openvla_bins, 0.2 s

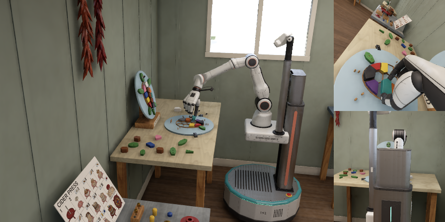R 204 40 2679, -1 94 35, -53 29 -80, 28, tips 21 32 176, 22 100 178, 9 64 89, -14 61 80, -32 59 72. Base. Camera 1032, 1 -94 -35

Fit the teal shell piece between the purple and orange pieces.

129 130 130 128 128 128 24 128 128 128 128 128 128 128 128 128 128 128 128 128 128 128 128 128 128
